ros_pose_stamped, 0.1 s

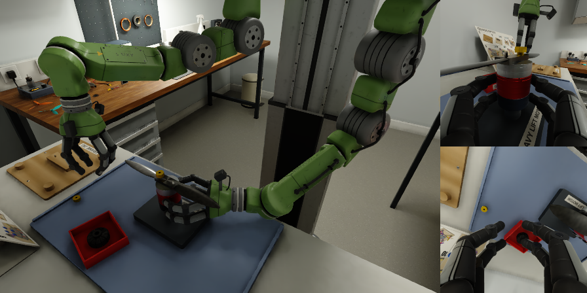R 539 -333 151, 9 7 -99, -48 88 1, 28, tips 18 -22 146, 18 22 146, -18 22 147, -18 -22 147. L 466 -146 85, 51 -86 0, -86 -51 0, 49, tips 18 32 146, 18 -33 146, -18 -34 146, -18 33 146. Base. Camera 784 212 549, -69 -46 -56, -56 83 0
right_pose: {position: {x: 0.5392, y: -0.3325, z: 0.1511}, orientation: {x: -0.247, y: 0.967, z: 0.021, w: 0.054}}
right_gripper: {position: 0.0278}
right_thumb: {thumb_x: 0.0183, thumb_y: -0.0220, thumb_z: 0.1463}
right_index: {index_x: 0.0184, index_y: 0.0218, index_z: 0.1463}
right_middle: {middle_x: -0.0184, middle_y: 0.0218, middle_z: 0.1466}
right_ring: {ring_x: -0.0184, ring_y: -0.0217, ring_z: 0.1467}
left_pose: {position: {x: 0.4663, y: -0.1465, z: 0.0851}, orientation: {x: 0.617, y: -0.349, z: 0.613, w: 0.350}}
left_gripper: {position: 0.0490}
left_thumb: {thumb_x: 0.0183, thumb_y: 0.0321, thumb_z: 0.1461}
left_index: {index_x: 0.0184, index_y: -0.0329, index_z: 0.1460}
left_middle: {middle_x: -0.0184, middle_y: -0.0337, middle_z: 0.1461}
left_ring: {ring_x: -0.0184, ring_y: 0.0329, ring_z: 0.1461}
base: {forward: 0.0000, left: 0.0000, turn_left: 0.000}

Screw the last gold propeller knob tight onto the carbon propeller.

right_pose: {position: {x: 0.5521, y: -0.3600, z: 0.1321}, orientation: {x: -0.447, y: 0.893, z: 0.023, w: 0.047}}
right_gripper: {position: 0.0275}
right_thumb: {thumb_x: 0.0185, thumb_y: -0.0215, thumb_z: 0.1462}
right_index: {index_x: 0.0184, index_y: 0.0217, index_z: 0.1463}
right_middle: {middle_x: -0.0184, middle_y: 0.0219, middle_z: 0.1465}
right_ring: {ring_x: -0.0184, ring_y: -0.0218, ring_z: 0.1469}
left_pose: {position: {x: 0.4661, y: -0.1462, z: 0.0851}, orientation: {x: 0.616, y: -0.348, z: 0.614, w: 0.350}}
left_gripper: {position: 0.0344}
left_thumb: {thumb_x: 0.0183, thumb_y: -0.0014, thumb_z: 0.1328}
left_index: {index_x: 0.0184, index_y: 0.0145, index_z: 0.1237}
left_middle: {middle_x: -0.0184, middle_y: 0.0144, middle_z: 0.1237}
left_ring: {ring_x: -0.0184, ring_y: -0.0135, ring_z: 0.1252}
